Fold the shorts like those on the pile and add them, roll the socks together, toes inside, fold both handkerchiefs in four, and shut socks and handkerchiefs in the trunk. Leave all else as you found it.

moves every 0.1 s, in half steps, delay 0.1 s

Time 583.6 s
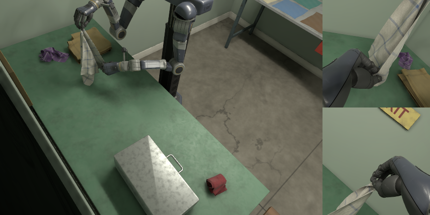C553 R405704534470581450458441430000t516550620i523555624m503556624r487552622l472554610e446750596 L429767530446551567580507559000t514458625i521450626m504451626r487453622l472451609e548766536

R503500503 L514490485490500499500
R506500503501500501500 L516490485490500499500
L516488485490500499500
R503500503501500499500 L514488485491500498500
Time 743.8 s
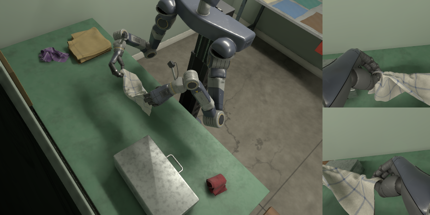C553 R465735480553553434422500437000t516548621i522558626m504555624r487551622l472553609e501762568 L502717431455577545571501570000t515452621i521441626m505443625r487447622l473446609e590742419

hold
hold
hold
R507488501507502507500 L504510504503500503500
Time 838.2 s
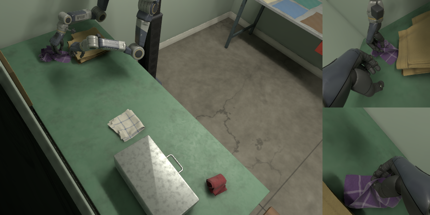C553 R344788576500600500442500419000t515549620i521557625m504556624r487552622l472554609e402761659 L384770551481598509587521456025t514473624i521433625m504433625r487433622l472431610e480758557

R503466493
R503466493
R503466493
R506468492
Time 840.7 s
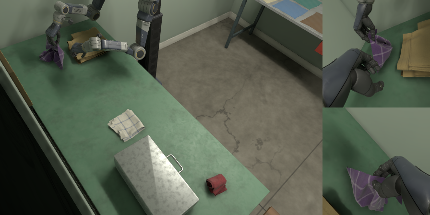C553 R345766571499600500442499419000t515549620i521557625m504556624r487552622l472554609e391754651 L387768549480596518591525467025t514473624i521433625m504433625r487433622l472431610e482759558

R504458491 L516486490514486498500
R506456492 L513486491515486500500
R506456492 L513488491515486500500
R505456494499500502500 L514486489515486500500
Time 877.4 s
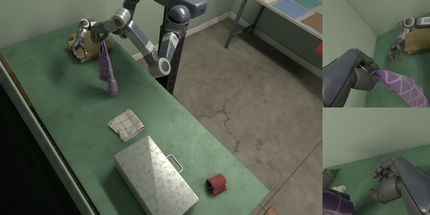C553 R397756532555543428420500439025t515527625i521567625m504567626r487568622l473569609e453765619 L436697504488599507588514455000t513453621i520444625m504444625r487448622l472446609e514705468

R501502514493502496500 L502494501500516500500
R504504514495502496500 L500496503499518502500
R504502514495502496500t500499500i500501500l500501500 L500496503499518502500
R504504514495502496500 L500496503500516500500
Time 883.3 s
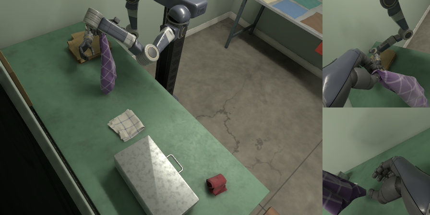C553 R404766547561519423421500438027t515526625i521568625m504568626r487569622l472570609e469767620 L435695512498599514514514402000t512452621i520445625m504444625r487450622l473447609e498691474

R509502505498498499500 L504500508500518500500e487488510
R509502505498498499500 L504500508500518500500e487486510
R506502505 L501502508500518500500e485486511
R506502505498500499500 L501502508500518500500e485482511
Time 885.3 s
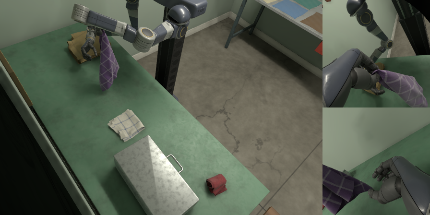C553 R408768550563514424423501436027t515526625i521568625m504568626r487569622l472570609e471767619 L435696516504599513473514405000t512452621i520445625m504444625r487450622l473447609e493673480

hold
hold
hold
hold
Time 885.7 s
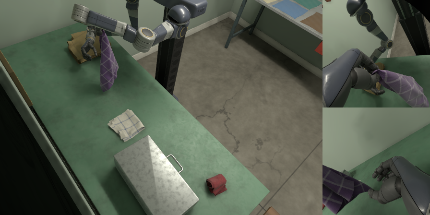C553 R408768550563514424423501436027t515526625i521568625m504568626r487569622l472570609e471767619 L435696516504599513473514405000t512452621i520445625m504444625r487450622l473447609e493673480

hold
hold
hold
hold
hold
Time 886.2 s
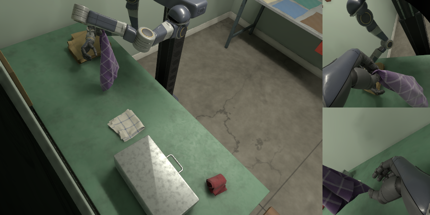C553 R408768550563514424423501436027t515526625i521568625m504568626r487569622l472570609e471767619 L435696516504599513473514405000t512452621i520445625m504444625r487450622l473447609e493673480

hold
hold
hold
R496496489499488502500t500499500i500501500m500501500r500501500l500501500
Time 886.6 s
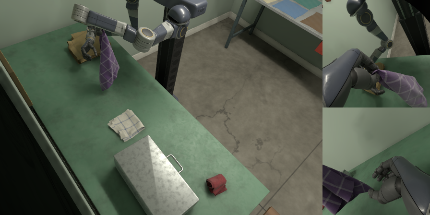C553 R408768550563514424423501436027t515526625i521568625m504568626r487569622l472570609e471767619 L435696516504599513473514405000t512452621i520445625m504444625r487450622l473447609e493673480

R489494475500476503500
R487494468502470504500l500501500 L502500501
R489494467502472504500t500499500i500501500m500501500r500501500l500501500e417486508
R492492469500472503500l500501500e421482504
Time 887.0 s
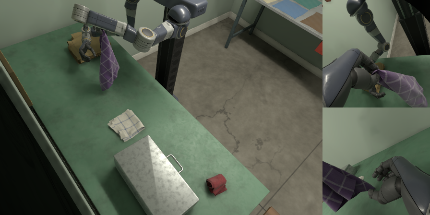C553 R406767546574516434433500425029t514525625i521569625m504569626r487570622l472571609e460766620 L435696516504599513473514405000t512452621i520445625m504444625r487450622l473447609e493673480

R493494471500472503500t501498500i500501500m500501500l500502500
R499494467502472504500l500501500
R500494469502474504500
R502496470503472503500
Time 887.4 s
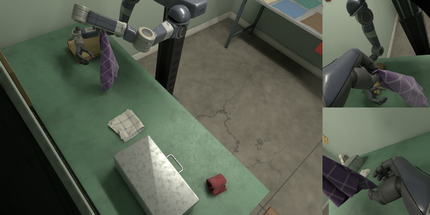C553 R405766539586518452451499413031t515523625i521570625m504570626r487570622l472573609e443762620 L435696516504599513473514405000t512452621i520445625m504444625r487450622l473447609e494673480

R503496471502472504500i500501500m500501500r500501500l500501500
R505496470500472503500
R506496468500472503500
R509496468500472503500
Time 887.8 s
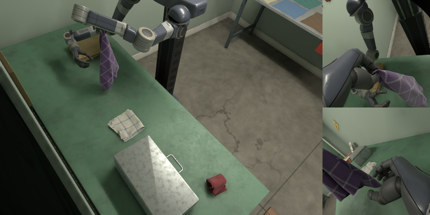C553 R405766533594520471471499404033t515523625i521571625m504571626r487571622l472573609e430754613 L435696516504599513473514405000t512452621i520445625m504444625r487450622l473447609e494673480

R511496468502472504500
R513496466502472504500
R513496466499474504500
R517496467499474504500
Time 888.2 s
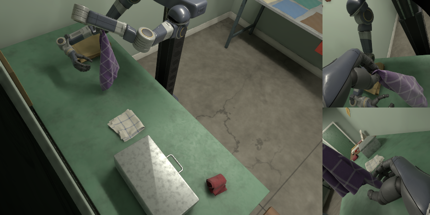C553 R407765527597522493492500400033t515523625i521571625m504571626r487571622l472573609e419744602 L435696516504599513473514405000t512452621i520445625m504444625r487450622l473447609e494673480

R520494473502474504500
R516494484
R510496498500496500500
hold
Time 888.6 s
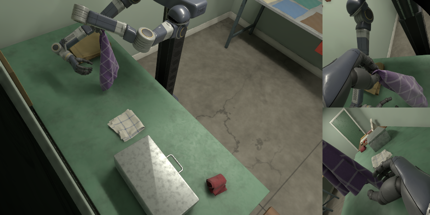C553 R410765521597524509509500400033t515523625i521571625m504571626r487571622l472574609e414730587 L435696516504599513473514405000t512452621i520445625m504444625r487450622l473447609e494673480

hold
hold
hold
hold
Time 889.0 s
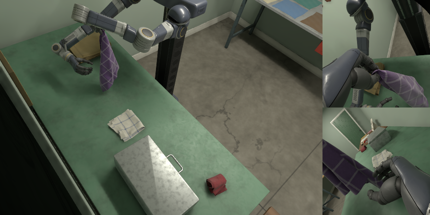C553 R410765521597524509509499400033t515523625i521571625m504571626r487571622l472574609e414730586 L435696516504599513473514405000t512452621i520445625m504444625r487450622l473447609e494673480

hold
hold
hold
hold
R509510505t500498500i500502500m500502500r500502500l500502500
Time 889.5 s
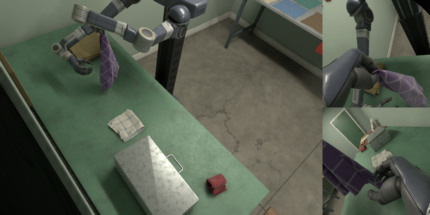C553 R410765521597524509509499400033t515523625i521571625m504571626r487571622l472574609e414730586 L435696516504599513473514405000t512452621i520445625m504444625r487450622l473447609e494673480

R515522510500500503500t500497500i500503500m500503500r500503500l500503500
R517526511
R515526513t500497500i500503500m500503500r500503500l500503500
R517522511l500502500
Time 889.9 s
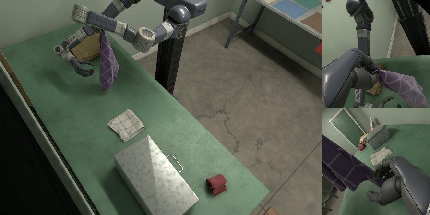C553 R411770523596525509509500400038t515520624i521574626m504574626r487574622l472576609e415732588 L435696516504599513473514405000t512452621i520445625m504444625r487450622l473447609e494673480

R519520511t500497500i500502500m500503500r500502500l500502500
R519516511502498501500
R519512511t500497500i500502500m500502500r500502500l500502500
R519508511t500498500
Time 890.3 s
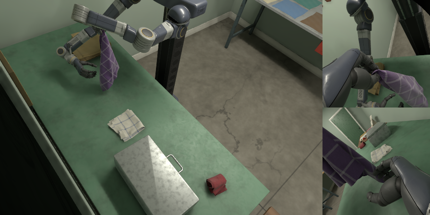C553 R415775525596525510510500401044t515518624i521576626m504577626r487576622l472578609e417736590 L435696516504599513473514405000t512452621i520445625m504444625r487450622l473447609e494673480

R521506510t500498500i500502500m500502500r500502500l500502500
R526502509499500502500
R529500509t500498500i500502500r500502500l500502500
R532500506e516524524
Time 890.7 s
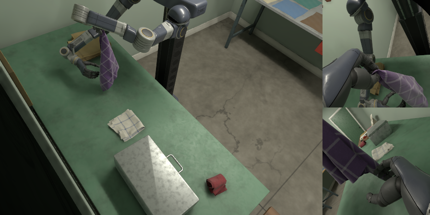C553 R419776526596526510510500401048t515516624i521578626m504579626r487578622l472581609e421743595 L435696516504599513473514405000t512452621i520445625m504444625r487450622l473447609e494673480

R533502501t500498500i500502500m500501500r500502500l500502500
R531500497
R528500492t500498500i500502500m500503500r500503500l500502500
R522498487
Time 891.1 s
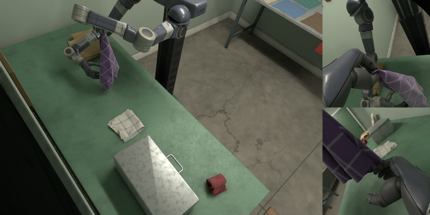C553 R425777526596526510510500401051t515514624i522580626m504580626r487580622l472583609e425748600 L435696516504599513473514405000t512452621i520445625m504444625r487450622l473447609e494673480

R515498482t500497500i499503500m500503500r501503500l500503500
R509498476
R505498475i500502500
R503498484
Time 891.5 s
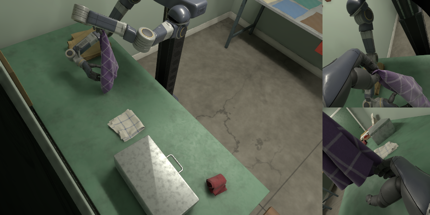C553 R428777521596526510510500401057t515511625i521583626m504583626r488584622l472586609e426749598 L435696516504599513473514405000t512452621i520445625m504444625r487450622l473447609e494673480

hold
hold
hold
hold
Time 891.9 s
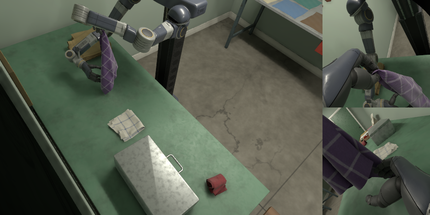C553 R428777520596526510510500401058t515511625i521583626m504583626r488584622l472586609e426747596 L435696516504599513473514405000t512452621i520445625m504444625r487450622l473447609e494673480

hold
hold
hold
hold
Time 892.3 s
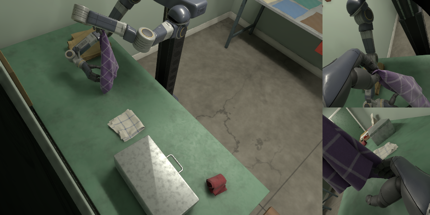C553 R428777520596526510510500401058t515511625i521583626m504583626r488584622l472586609e426747596 L435696516504599513473514405000t512452621i520445625m504444625r487450622l473447609e494673480

hold
hold
hold
hold
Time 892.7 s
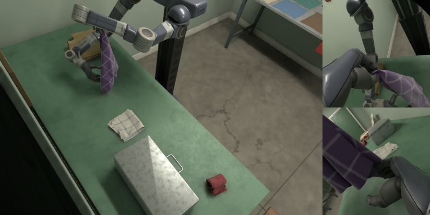C553 R428777520596526510510500401058t515511625i521583626m504583626r488584622l472586609e426747596 L435696516504599513473514405000t512452621i520445625m504444625r487450622l473447609e494673480

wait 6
R502500504508502494500t500501500i500499500m500499500r500499500l501498500
R502502507516506487500t500502500i500497500m500498500r500498500l501497500
R502502507519506484500t501505500i500498500m500498499r500494500l500494500
R502502507519504484500t500503500i500497500m500497500r500497500l500498500
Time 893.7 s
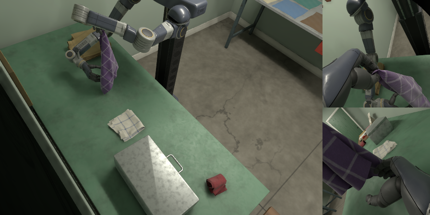C553 R428777521598519509508507401055t515512625i521582626m504582626r488582622l473583609e426748596 L435696516504599513473514405000t512452621i520445625m504444625r487450622l473447609e494673480

R502500507519504484500t500505500i500497500m500498500r500494500l500495500
R502502507519506484500t500501500m500498500r500499500l500500499
R502502507519506484500t500504500i500498500r500495500l500496500
R503500505519506484500t500499500r499500500l500499500
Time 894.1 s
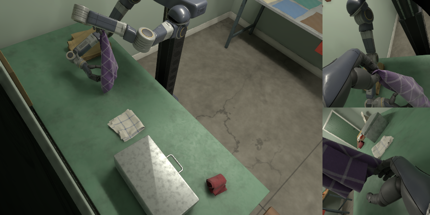C553 R428777522600506507506520402048t515516625i521579626m504579625r488577622l473579609e426748597 L435696516504599513473514405000t512452621i520445625m504444625r487450622l473447609e494673480

R503500505519504484500t500504500i500497500m500498500r500496500l500496500
R503502505517504483500t500501500i500498500m500497500r500501499l500501500
R502502504517504483500t500505500i500498500m500499500r500497499l500497500
R503502503519502484500t500500499m500498500r500501500l500501500
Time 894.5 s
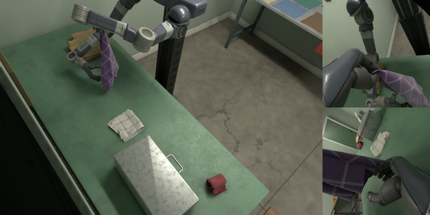C553 R428777522600492503506533406043t515518625i521576626m504577625r488575622l472577609e427749597 L435696516504599513473514405000t512452621i520445625m504444625r487450622l473447609e494673480

R504500501517500483500t500499500l500501500
R504500501517498483500t500499500i500499500l500501500
R503498503517498483500m500499500
R503498503515498482500r500498500l500498500
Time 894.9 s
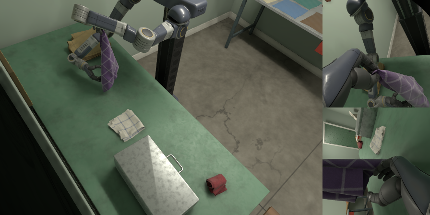C553 R428777522598479502511544411042t515519624i521575626m504575625r488575622l472577609e427748595 L435696516504599513473514405000t512452621i520445625m504444625r487450622l473447609e494673480

R504498501515498482500t500501500i500499500m500499500r500499500l500499500
R504496501517498483500r500497500l500498500
R506496502517498483500t500505500i500497500m500499500r500495500l500495500
R506496502515498482500t500501500i500499500r500499500l500499500
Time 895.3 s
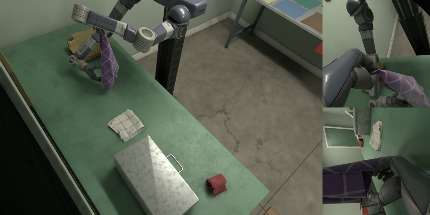C553 R428777522594465499519553417040t515519624i521574626m504574625r488573622l472575609e426746592 L435696516504599513473514405000t512452621i520445625m504444625r487450622l473447609e494673480

R506494500515498482500t500504500i500497500m500498500r500496500l500496500
R507494501517498483500t500499500i500500499m500499500r500502500l500502500
R506494502511500491500i500501500
R505496504503500497500i500501500r500503500l500503500
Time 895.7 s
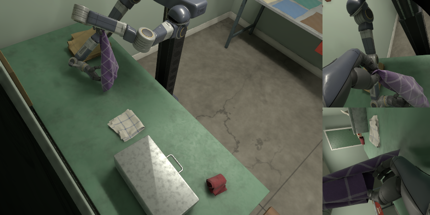C553 R429776522588453496528559424035t515522624i521572625m504573625r488571622l472573609e425743588 L435696516504599513473514405000t512452621i520445625m504444625r487450622l473447609e494673480

hold
hold
hold
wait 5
R503488500
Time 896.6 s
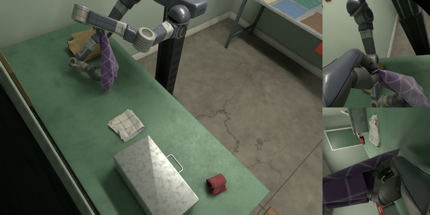C553 R428776522588453496528559424037t515521624i521573625m504573625r488573622l472575609e425744588 L435696516504599513473514405000t512452621i520445625m504444625r487450622l473447609e494673480

R503478500t500501500
R502476501
R502476501r500498500l500498500
R501476498i500499500m500499500r500499500l500499500e497500510
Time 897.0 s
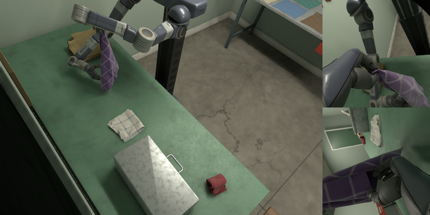C553 R428773521588453496528559424036t515521624i521573625m504573625r488573622l472575609e427747592 L435696516504599513473514405000t512452621i520445625m504444625r487450622l473447609e494673480

R501476498t500501500i500499500m500499500e495500509
R503476500e497504510
R503476500r500498500l500498500e501506508
R503476500r499500500l501500500
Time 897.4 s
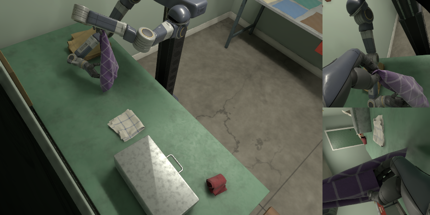C553 R428768521588453496528559424035t515522624i521572625m504572625r488572622l472574609e427748595 L435696516504599513473514405000t512452621i520445625m504444625r487450622l473447609e494673480

R502478501
R502486501r500501500l500501500
hold
hold
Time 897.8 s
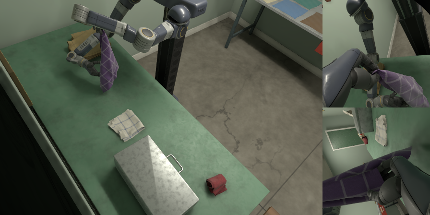C553 R428764521588453496528559424035t515522624i521572625m504572625r487572622l473574609e428749597 L435696516504599513473514405000t512452621i520445625m504444625r487450622l473447609e494673480

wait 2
Rt500502500i500499500r500495500l500495500
Rt500508498i500496499m500498499
Rt500503500i500499500m500499500
Rt500508498i500496499m500497499r500498500l500498500
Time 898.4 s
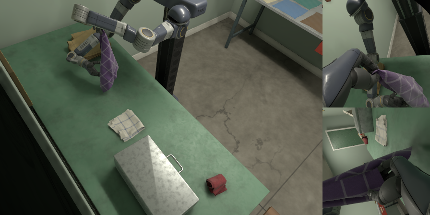C553 R428764521588453496528559424031t515525624i521570625m504571625r487568622l472570609e428749597 L435696516504599513473514405000t512452621i520445625m504444625r487450622l473447609e494673480

Rt500499500i500501500m500501500
Rt500505499i500497500m500499500r500499500l500498500
Rt500496501i500502501m500501501l500499500
Rt500505499i500498500m500499500
Rt500497501i500498500m500498500r500501500l500501500
Rt500502500m500499500r500499500l500499500
Rt501509498i500494499m500497499r500498500
Rt500499500i500501500m500500501r500498500
Rt500504500i500498500m500498500r500497500l501498500
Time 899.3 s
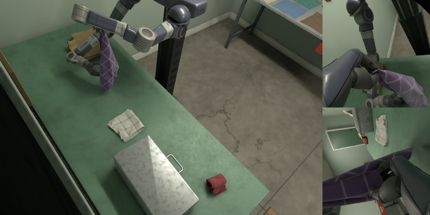C553 R428764521588453496528559424020t516532623i521565625m504569625r488565622l472567609e428749597 L435696516504599513473514405000t512452621i520445625m504444625r487450622l473447609e494673480

Rt499495502i500500501m500498501r500500499l501500500
Rt500501500i500499500m500499500r500498500l500498500
Rt501509497i500494498m500496499r500497500l500497500
Rt500499500i500499500m500499500
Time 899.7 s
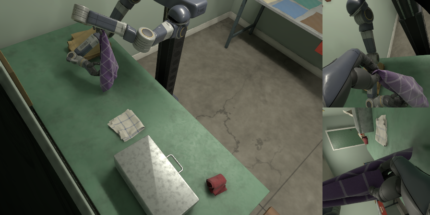C553 R428764521588453496528559424019t515532624i521564625m504567625r488563621l473566609e428749597 L435696516504599513473514405000t512452621i520445625m504444625r487450622l473447609e494673480

Rt500503500i500498500m500498500l500497500
Rt500509497i500495499m500497499
Rt499497501i500500501m500497500r500502500l500501500
Rt500499500i500500501m500499500r500498500l500498500
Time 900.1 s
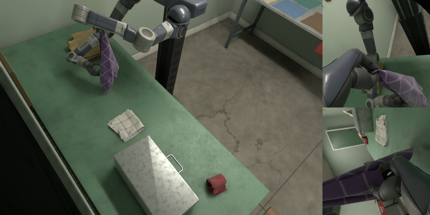C553 R428764521588453496528559424009t516538622i521560624m504564625r488560622l472562609e428749597 L435696516504599513473514405000t512452621i520445625m504444625r487450622l473447609e494673480

Rt500501500i500499500m500499500r500497500
Rt500496501i500499500m500501500r500497500
Rt500502500i500497499m500499500r500497500l500498500
Rt500496502i500500501m500498501r500501500l500502500
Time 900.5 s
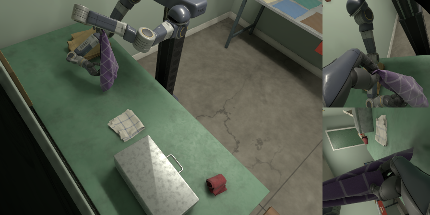C553 R428764521588453496528559424009t515537623i521559625m504562625r488558622l472560609e428749597 L435696516504599513473514405000t512452621i520445625m504444625r487450622l473447609e494673480

Rt500502500i500499500m500499500r500499500l500499500
Rt501509497i500495498m500497499r500498500l500498500
Rt500499501i500501500m500498500r500502500l500501500
Rt500497501i500501500m500501500r500498500l500498500
Rt500504499i500498500m500499500
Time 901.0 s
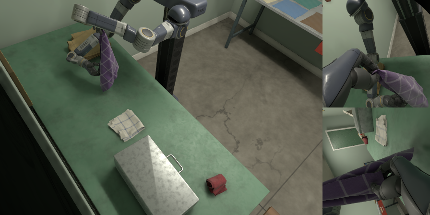C553 R428764521588453496528559424002t516541622i521556624m504559625r488557622l472559609e428749597 L435696516504599513473514405000t512452621i520445625m504444625r487450622l473447609e494673480

Rt502516494i499491497m500496498r500496500l500496500
Rt500499501i500500501m500498500r500501500l501501500
Rt500499500i500501500r500499500l501499500
Rt501507498i500496499m500499500
